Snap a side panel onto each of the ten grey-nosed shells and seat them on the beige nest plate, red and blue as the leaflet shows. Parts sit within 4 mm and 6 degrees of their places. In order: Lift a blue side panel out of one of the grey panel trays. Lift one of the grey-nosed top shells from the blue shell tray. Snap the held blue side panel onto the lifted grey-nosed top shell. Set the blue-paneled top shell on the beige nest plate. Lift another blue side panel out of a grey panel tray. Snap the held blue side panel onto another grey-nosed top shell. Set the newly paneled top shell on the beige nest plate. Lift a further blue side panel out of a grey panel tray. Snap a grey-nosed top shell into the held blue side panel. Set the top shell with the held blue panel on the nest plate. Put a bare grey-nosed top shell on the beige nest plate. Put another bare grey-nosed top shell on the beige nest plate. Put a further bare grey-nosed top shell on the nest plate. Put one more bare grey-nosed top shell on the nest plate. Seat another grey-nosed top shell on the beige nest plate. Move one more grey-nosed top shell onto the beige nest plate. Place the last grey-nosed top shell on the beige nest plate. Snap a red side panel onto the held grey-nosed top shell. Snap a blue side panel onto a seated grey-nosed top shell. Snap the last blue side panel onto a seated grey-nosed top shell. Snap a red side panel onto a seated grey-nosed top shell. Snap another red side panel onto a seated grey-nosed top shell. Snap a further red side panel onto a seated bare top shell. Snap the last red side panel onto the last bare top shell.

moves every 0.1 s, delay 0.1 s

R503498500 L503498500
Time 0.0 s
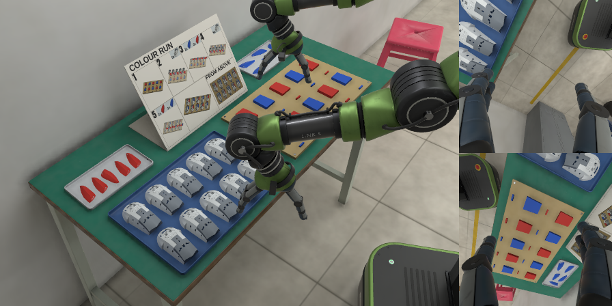C545 R540707542500600500402500519126t500425646i512574647m488574647e604620533 L526717422500600500598500481126t500575645i512426647m488426647e589629418

R504499503500503501500 L504499503500503500500
R506502508500509501500 L505502509499508501500
R509507519500520503500 L508506520498519502500
R512512531499532505500 L511511533497531502500
R516518544499545506500 L514515546496543503500
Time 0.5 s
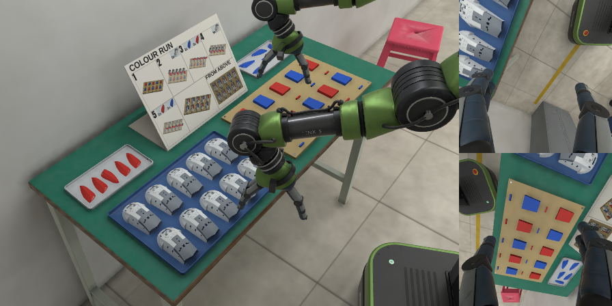C545 R541709546498600500406498535126t500425646i512574647m488574647e607624536 L527719427499600499594501466126t500575645i512426647m488426647e591631422

R518522554498554508500 L518519556496552503500
R520525559498561508500 L524516560496558503500
R520526561498564509500 L531509559496561502500
R520526561498565509500 L541496555497562501500
R520526561499565509500 L551482550498561499500
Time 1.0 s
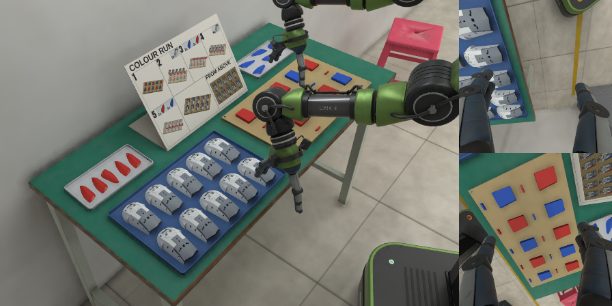C545 R547719569489599504459492591126t500425646i512574647m488574647e622636548 L535725450494600497545500411126t500575645i512426647m488426647e607643435

R520526560499565509500 L561471545498560497500
R520526559499565509500 L567463542498559495500
R525522557499564509500 L569459540498559494500
R534515553498562508500 L569457540499559494500
R548505547498558507500 L567459538499557494500
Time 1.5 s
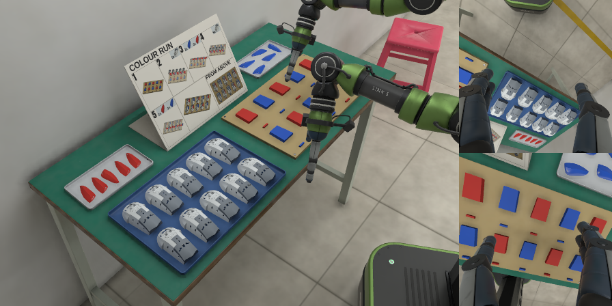C545 R555728593486598513543494590126t500425646i512574647m488574647e638646552 L559712468498600498467498406126t500575645i512426647m488426647e635657432

R563494539497554505500 L562462535499553494500
R575485532496551504500 L551469528499544495500
R582479528495550504500 L538476520500533496500
R586476526495549503500 L525485512500521497500
R587475526495548503500
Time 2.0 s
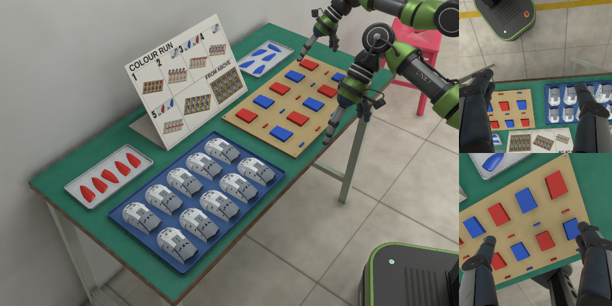C545 R582724607490598515592503540126t500425646i512574647m488574647e662658542 L577700479502600497421500438126t500575645i512426647m488426647e647661428

R588475526495548502500
R588476526494548502500
R589476526494548501500 L501499500
R589475527494548501500
R589475527494548501500 L501499499
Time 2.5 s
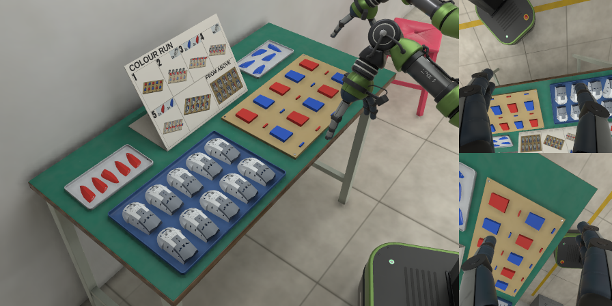C545 R616715618496599511597507476126t500425646i512574647m488574647e676662532 L579699480503600497419501441126t500575645i512426647m488426647e647661428

R589475527494548501500
R586476525495546501500
R581478524495543501500
R567482519496536500500
R551486515497527500500
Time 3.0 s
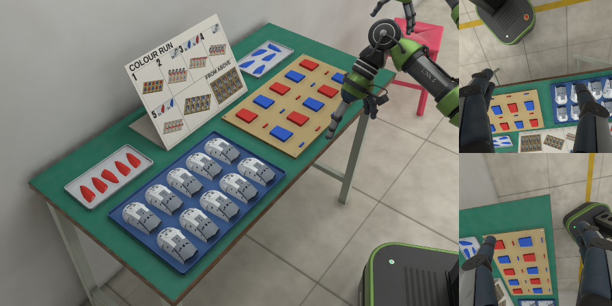C545 R647706629497600505566505425126t500425646i512574647m488574647e680663530 L579699480503600497419501441126t500575645i512426647m488426647e647661428

R533491509498517499500
hold
hold
R504498500
hold
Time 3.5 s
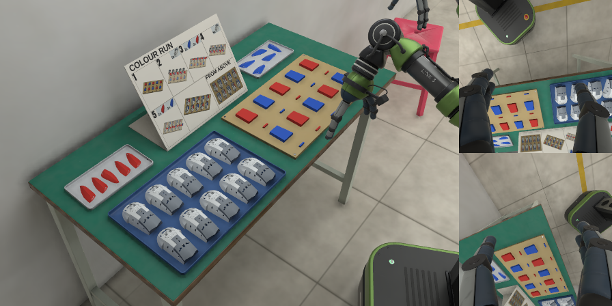C545 R655704632498600503554504416126t500425646i512574647m488574647e680663531 L579699480503600497419501441126t500575645i512426647m488426647e647661428

hold
R501499499
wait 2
R501498498 L501499498
hold
L502499498
R501499498
hold
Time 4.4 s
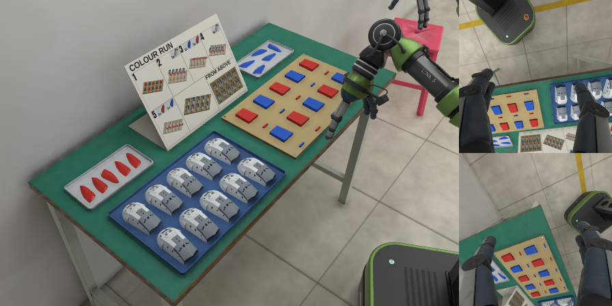C545 R655703631499600503554503416126t500425646i512574647m488574647e680663531 L579699480503600497419501441126t500575645i512426647m488426647e647661428

hold
hold
B502500500
B507498501
B514496503
B522494505
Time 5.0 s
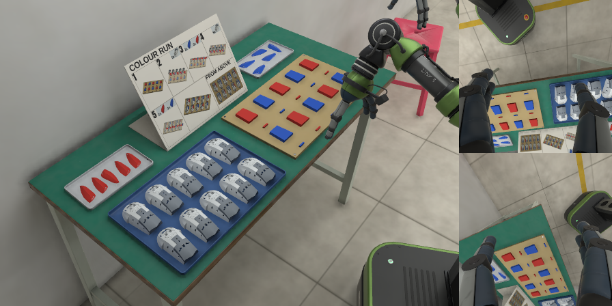C545 R653703632498600503555504416126t500425646i512574647m488574647e677663532 L577699480503600497419501441126t500575645i512426647m488426647e645661429

L497501500500500500500 B530493506
B536492506
B542490507
B547489509
B551488510
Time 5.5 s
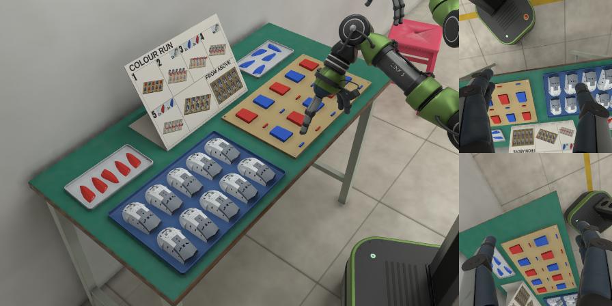C545 R629703640498600503557503418126t500425646i512574647m488574647e657663540 L557699486503600497421501439126t500575645i512426647m488426647e627661436

B555487510
B558486511
B561486512
B562485512
B562485511
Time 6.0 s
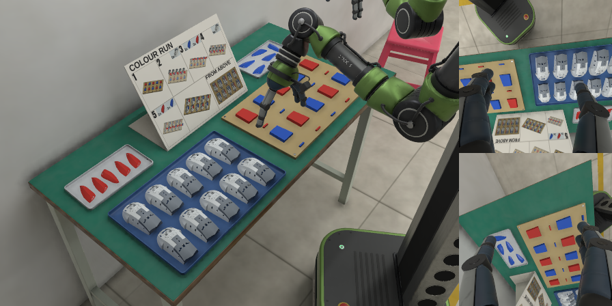C545 R593704650498600503560503420126t500425646i512574647m488574647e624663551 L527699493503600497423501436126t500575645i512426647m488426647e599661446

B561486511
B560486511
B558486511
B554487510
B550488510
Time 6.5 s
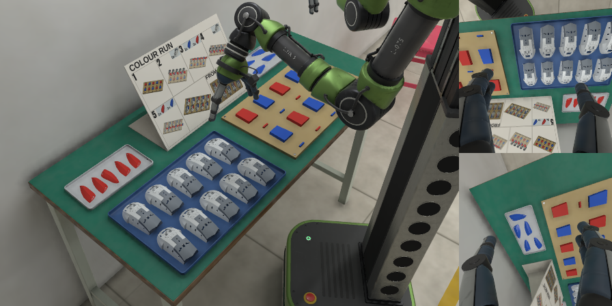C545 R556704658498600503563503423126t500425646i512574647m488574647e592663561 L496699499503600497426501433126t500575645i512426647m488426647e571661455

B545489509
B539491507
B533492506
B527493505
B520495504
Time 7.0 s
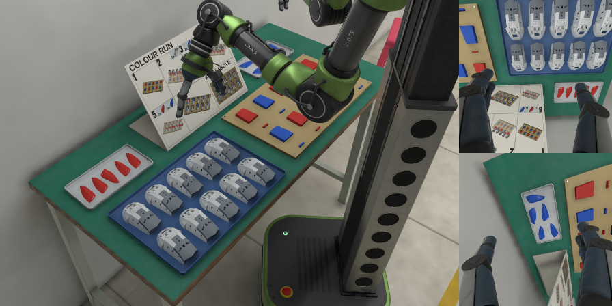C545 R532704663498600503565503424126t500425646i512574647m488574647e570663566 L477699502504600498428501431126t500575645i512426647m488426647e552661460

B512497502
hold
hold
hold
R501500499 L501501499
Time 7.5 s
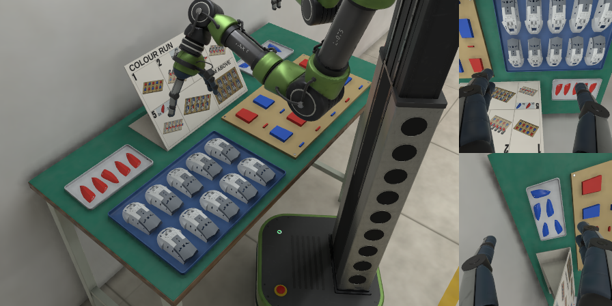C545 R529703663498600503566503425126t500425646i512574647m488574647e567663567 L475699503503600498428501431126t500575645i512426647m488426647e549661461

R499506499e499506501 L499506499e498505501
R498513500e500513501 L498513500e499513501
R499521499e500521500 L500521499e500521500
R501527499e500526500 L501528499e500526500
R502531499e500528499 L502533498e501528499
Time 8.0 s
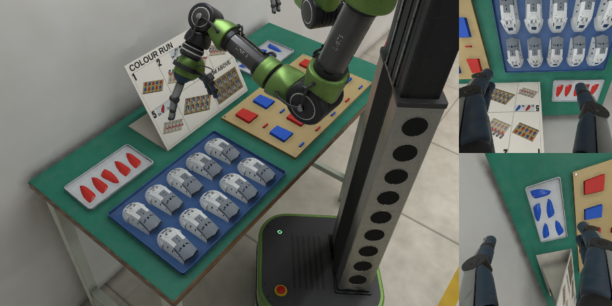C545 R528709664498600503566503425126t500425646i512574647m488574647e567668567 L474705503504600497428501431126t500575645i512426647m488426647e549666461

R503531499e500529500 L502532498e500529500
R502531499e500529500 L502532498e500529500
R501528499e500529500 L501529499e499529500
R500528499e500529500 L501528499e499529500
R500528499e500529500 L500528499e499529501
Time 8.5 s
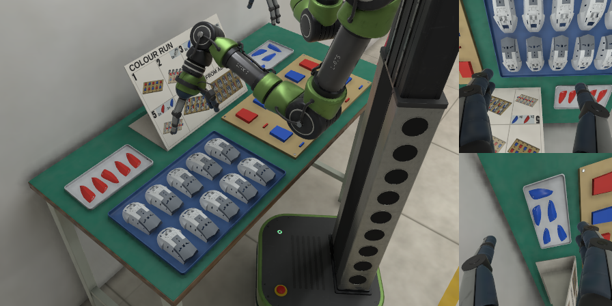C545 R529721664498600503566503425126t500425646i512574647m488574647e567679567 L474717503504600497428501431126t500575645i512426647m488426647e549677461

R501528499e500529500 L501528499e499529501
R501527499e500529500 L501528499e499529501
R501528499e500529500 L501528499e500529500
R501528499e500529500 L501528499e500529500
R501528499e500529500 L501528499e499529501
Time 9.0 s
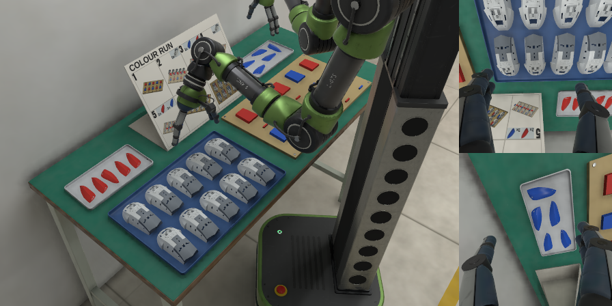C545 R529733664498600503566503425126t500425646i512574647m488574647e567690567 L474728503503600498428501431126t500575645i512426647m488426647e549688461

R501527499e500529500 L501528499e499529501
R501526499e500529501 L501526499e499529501
R501522499e500529501 L501522499e499529501
R501515499e500523501 L501516499e499522501
hold
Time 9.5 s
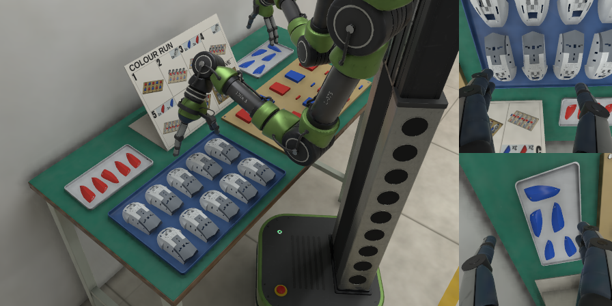C545 R529743664498600503566503425126t500425646i512574647m488574647e567701567 L474738503503600498428501431126t500575645i512426647m488426647e549699461

hold
R501501499
hold
hold
hold
hold
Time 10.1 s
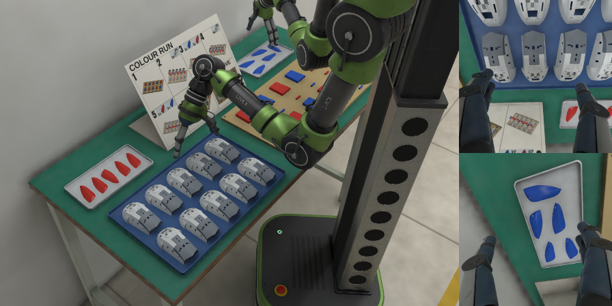C545 R529743664498600503566503425126t500425646i512574647m488574647e567703567 L474739503503600498428501431126t500575645i512426647m488426647e549701461

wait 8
R504503494500497500500t500502500i500498500m500498500 L496500494t500497500i500503500m500503500
R509509487500494500500t500511500i500489500m500489500 L491501488t500489500i500511500m500511500
R515516478500489500500t500512500i500488500m500488500 L481502476t500488500i500512500m500512500
R519521472500486501500t500511499i500489499m500489499 L472503465t500489500i500511500m500511500
R519521473500486501500t500510499i500490499m500490499 L462504452t500489500i500511500m500511500
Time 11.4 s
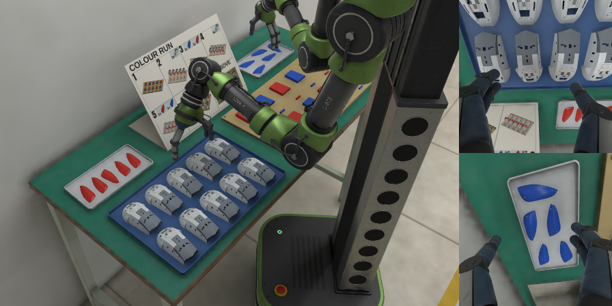C545 R532748659498600503572503431107t500437646i512561647m488561647e569703562 L469740497504600498428501431107t500563646i512439647m488439647e548701460

R516518476500488501500t500511500i500489500m500489500 L455506443t500489500i500511500m500511500
R511512484t500512500i500488500m500488500 L450506437t500489500i500511500m500511500
Rt500513499i500487498m500487498 L447506435t500489500i500511500m500511500
Rt500512495i500488494m500488494 L446506435500499502500t500499500i500500499m500500499
Rt500513489i500487488m500487488 L447506435t500492500i500506500m500506500
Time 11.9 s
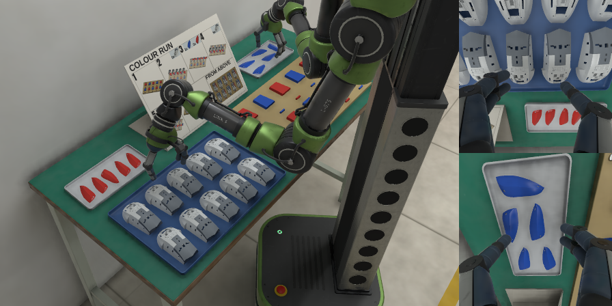C545 R536753653497600502579504439070t500455644i512543644m488543644e570703557 L451742474504600498428502430078t500548646i512453647m488453647e541699456

Rt500513485i500488486m500488486 L452506439t500497500i500503500m500503500
Rt500511489i500489490m500489490 L458505446i500505500m500505500
Rt500510494i500490495m500490495 L467503458t500494499i500505500m500505500
Rt500500499i500500499m500500499 L477502470t500481497i500514499m500514499
Rt500510495i500493497m500493497 L487501482t500496500i500504500m500504500
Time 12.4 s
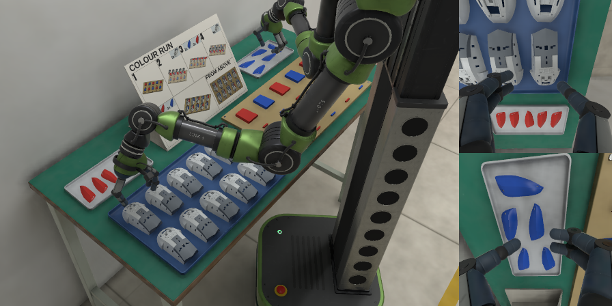C545 R536753653497600502579504439038t500471630i512527631m488527631e570703557 L435744454503600498429501430061t500539645i512460647m488460647e531696453

R501499500t500503498i500498499m500498499 Lt500504500i500498500m500498500
Rt500511495i500492497m500492497
Rt500500502i500499501m500499501
Rt500504500i500496500m500496500
Rt500497503i500502502m500502502
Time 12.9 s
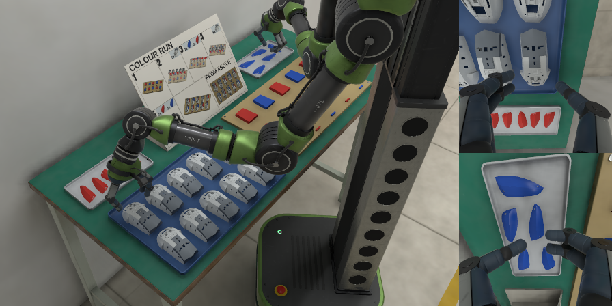C545 R536753653497600502579504439026t500478628i512522630m488522630e570703557 L433744452503600498429500430066t500542645i512459647m488459647e530696452

Ri500501501m500501501
hold
hold
Rt500499500
hold
L500499500
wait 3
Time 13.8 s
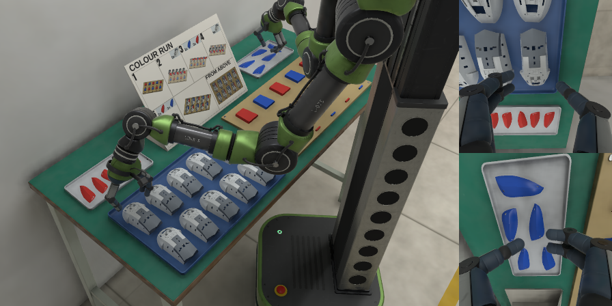C545 R536753653497600502579504439030t500475629i512523630m488523630e570703557 L433744452502600498429500430067t500542645i512459647m488459647e530696453

hold
R501504500t500505500i500495500m500495500 L500503500
R501510500 L500507500
R501518499t500505500i500495500m500495500 L500514500
R501524499t500501500i500499500m500499500 L500520500
R501525499t500505498i500496499m500496499 L500525500
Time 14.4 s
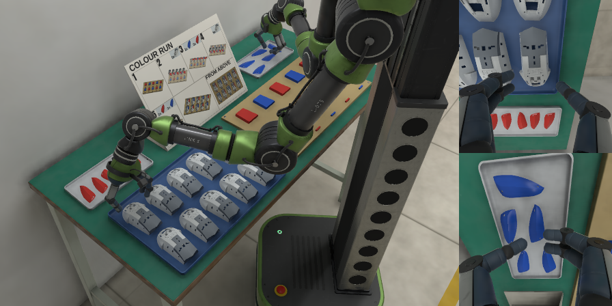C545 R536756653497600502579504439021t500480629i512518630m488518630e570703557 L433747452503600498429500430067t500542645i512459647m488459647e529696453

R501521499t500502500i500498500m500498500 L500528500500501500500
R500515499501500500500t500505498i500496499m500496499 L500526500
R501510499t500499501i500500501m500500501 L501521500
R501505499501497500500t500500501 L501515500
R502502499500493500500 L501509500
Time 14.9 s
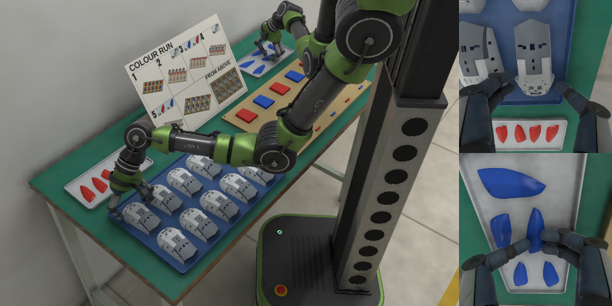C545 R536763653497600503579504439014t500484628i512516630m488516630e570703556 L433757453503600498428500431067t500542645i512458647m488459647e529696453

R502501500500486500500t500499501 L501505500
R503502500500479500500
R503502500500475500500t500499501
R504502499500472500500i500499500
R504502499499471500500
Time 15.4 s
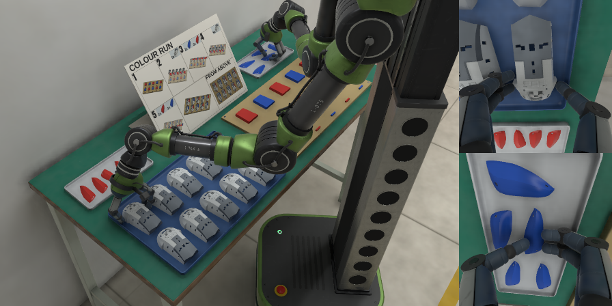C545 R537763653497600503591504458016t500483629i512517631m488516631e570703560 L433759453503600498428500431067t500542645i512458647m488459647e529696453

R504502499499470500500
R504502499499470500500t500500502
R504502499499470500500
R504502499500470500500
R504502499500470500500
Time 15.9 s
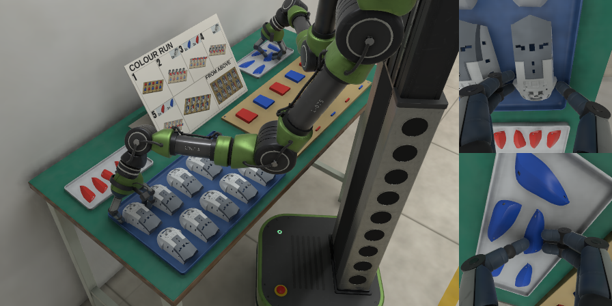C545 R538763653496600501600504496017t500482630i512517631m488516631e569703567 L433759453503600498428500431067t500542645i512458647m488459647e529696453

R504503499499471500500i500498500
R504503499499472499500
R504503499499476499500t500501500
R503502499499482499500
R503499499500488500500
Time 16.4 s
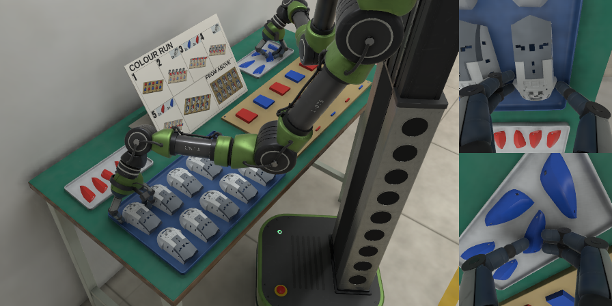C545 R539763653496600500595504531017t500482630i512516631m488516631e568702574 L433759453503600498428500431067t500542645i512458647m488459647e529696453

R503494501500492499500
R505487508504491498500
R508481518508486495500 L501499499
R512480533514476492500i500501500
R517483545519467489500
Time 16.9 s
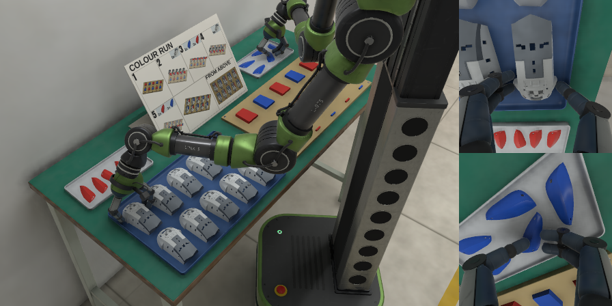C545 R541759657499600504589499545015t500483630i512515631m488516631e568701578 L433759453503600498428500431067t500542645i512458647m488459647e529696453

R521487556523460486500
R524490562526456485500
R525491565528454484500
R525492565528453484500
R524492559526452484500
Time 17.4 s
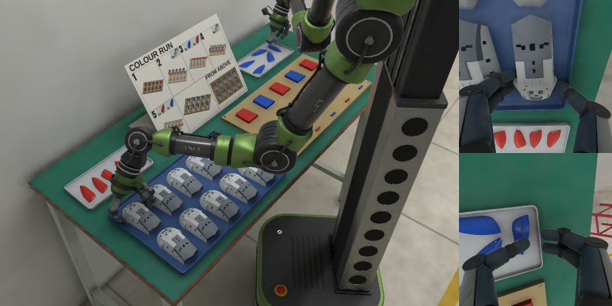C545 R549755680504593538551465579016t500483630i512516631m488516631e566698588 L433759453503600498428500431067t500542645i512458647m488459647e529696453

R521493549522450484500
R513494528515448484500
R505495507508447483500
R495497482499446481500
R489498465493445479500
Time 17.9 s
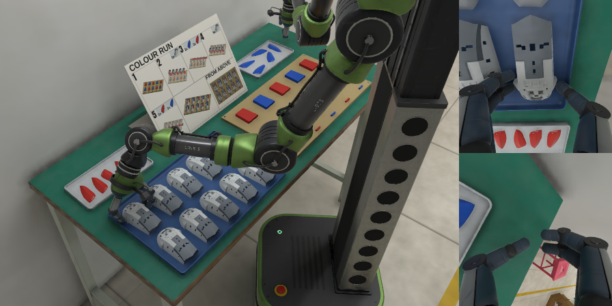C545 R554753695488582556484442580016t500483630i512516631m488516631e567697591 L433759453503600498428500431067t500542645i512458647m488459647e529696453

R484498454489445478500
R482498450487445478500
R481498448486445477500
R481498448485445477500
R481498447485445477500
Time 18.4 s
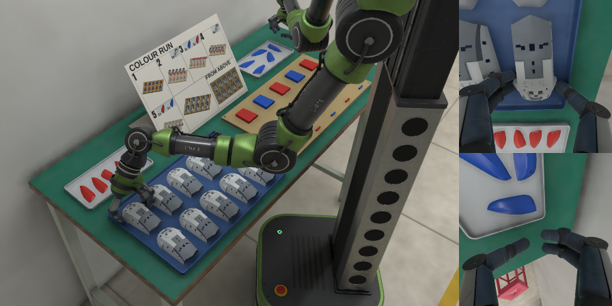C545 R547752677480593531419467548016t500483630i512516631m488516631e563699583 L433759453503600498428500431067t500542645i512458647m488459647e529696453

R481498448486446477500
R482498451487449479500
R484499456488454481500
R489499469492468487500
hold
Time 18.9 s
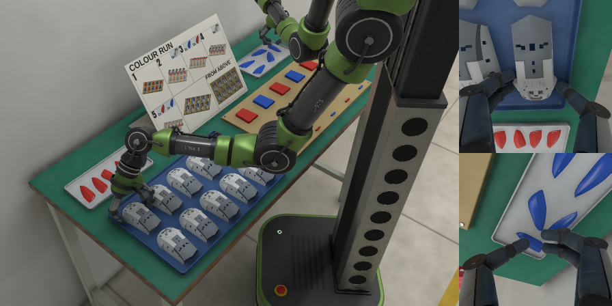C545 R540752658497600505401497487016t500483630i512516631m488516631e562701574 L433759453503600498428500431067t500542645i512458647m488459647e529696453

R499499492498493497500
hold
hold
hold
hold
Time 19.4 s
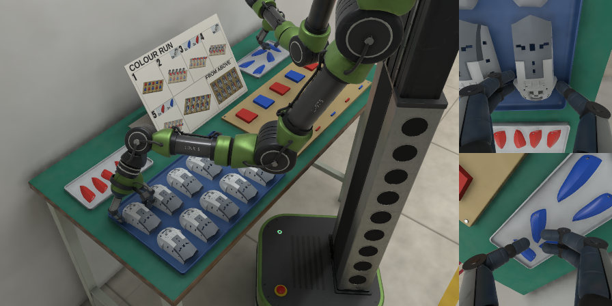C545 R540752655501600503403501477016t500483630i512516631m488516631e562702573 L433759453503600498428500431067t500542645i512458647m488459647e529696453

hold
R498499495499495499500
R497500492498491497500
R497500492
hold
R500499497499498499500
hold
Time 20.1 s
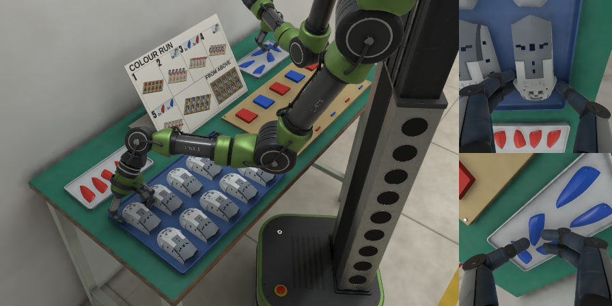C545 R539752653503600501405504469016t500483630i512516631m488516631e562702571 L433759453503600498428500431067t500542645i512458647m488459647e529696453

hold
hold
hold
R501504498501502500500
R501510497501505500500
R501518495501509500500
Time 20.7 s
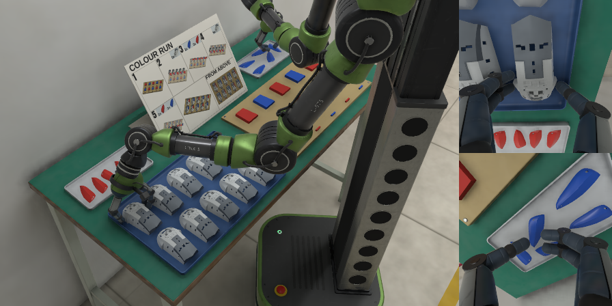C545 R539753652504600501405504470016t500483630i512516631m488516631e562702571 L433759453503600498428500431067t500542645i512458647m488459647e529696453

R501524495501511500500
R501524495501510500500
R501521496501507500500
R501515498
R501510499
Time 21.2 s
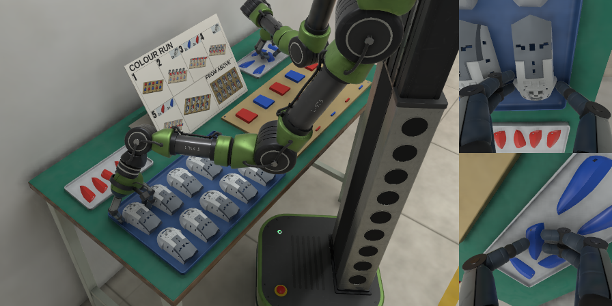C545 R539762651504600501402504481016t500483630i512516631m488516631e562702572 L433759453503600498428500431067t500542645i512458647m488459647e529696453

R502505500500498501500
R503502501500495501500
R506501503500491500500t500500499
R508501505500488500500
R508501505500488500500t500500499
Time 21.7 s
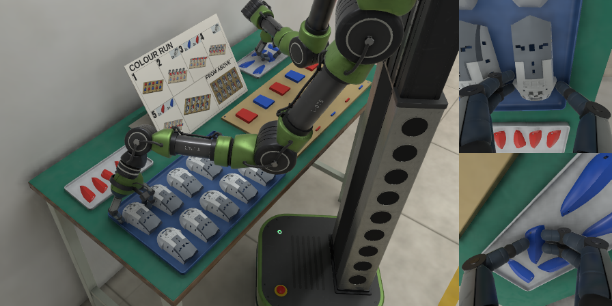C545 R540763652504600502403504475016t500483630i512516630m488516631e563702571 L433759453503600498428500431067t500542645i512458647m488459647e529696453

R507501504500489500500
hold
R504501500
hold
Ri500500501
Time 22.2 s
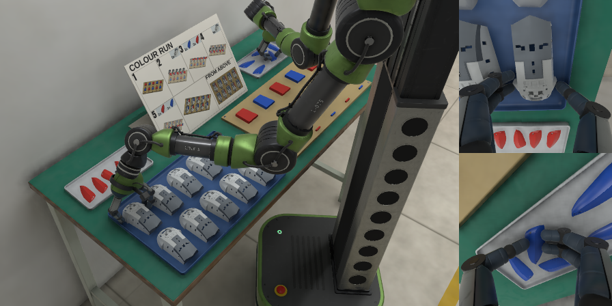C545 R541763653503600502406504466016t500483629i512516630m488516630e563702570 L433759453503600498428500431067t500542645i512458647m488459647e529696453

hold
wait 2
R501500499t500498500i500502501m500502500
R501499499t500494500i500507501m500506500
R501497500500502500500i500508501m500507500
R501494501500504500500i500508501m500504500
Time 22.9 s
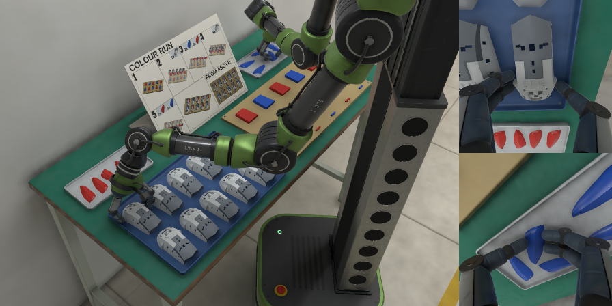C545 R541763653503600502406504466025t500478629i512520631m488520631e564702570 L433759453503600498428500431067t500542645i512458647m488459647e529696453

R500494503500507500500t500499500i500502500
R500496503500508500500i500499500
R500501503500508500500
R500505502500506500500
R500506501
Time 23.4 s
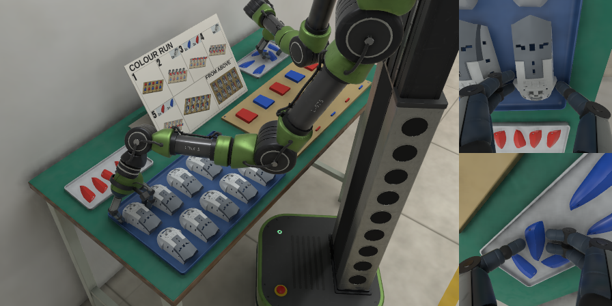C545 R541763654504600502403504475027t500477629i512522631m488522631e562702573 L433759453503600498428500431067t500542645i512458647m488459647e529696453

R500505500500502500500
hold
hold
hold
Rt500504500i500496500m500496500
Rt500505500i500495500m500495500
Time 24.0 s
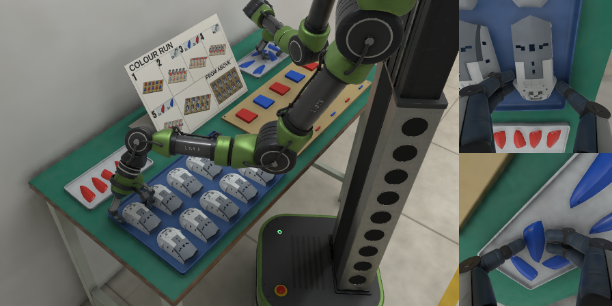C545 R541764655504600502403504476026t500478629i512521630m488521630e562701573 L433759453503600498428500431067t500542645i512458647m488459647e529696453

hold
Rt500504500i500496500m500495500
Rt500500501i500500501m500500501
Rt500502499i500499499m500499499
Ri500499499
R501498499t500503499i500498499m500498499
R501494499
R504488502500498500500
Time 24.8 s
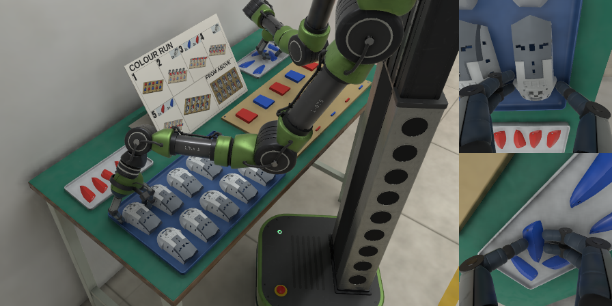C545 R541763655504600502403504476019t500481629i512518630m488518630e562701573 L433759453503600498428500431067t500542645i512458647m488459647e529696453

R507485506500496500500
R514487513500492500500
R519491520500489500500
R524495525500486500500
R525498528500484500500
